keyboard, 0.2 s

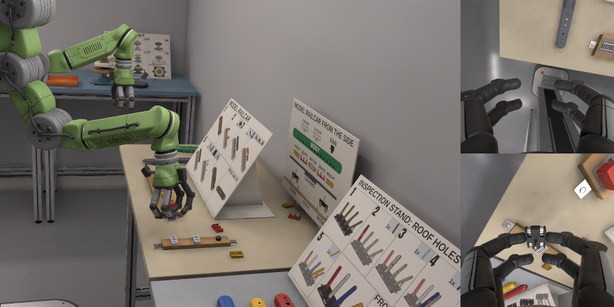R -87 619 1227, 21 97 -13, 53 0 85, 24, tips 18 -21 131, 18 18 130, -18 14 129, -18 -14 129. L -346 495 1804, -1 100 0, 41 0 -91, 47, tips 18 32 131, 18 -31 130, -18 -31 130, -18 31 130. Base. Camera 681, 3 33 94, 100 -9 0

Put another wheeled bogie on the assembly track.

R> a2 r1 x15 L> a3 r1
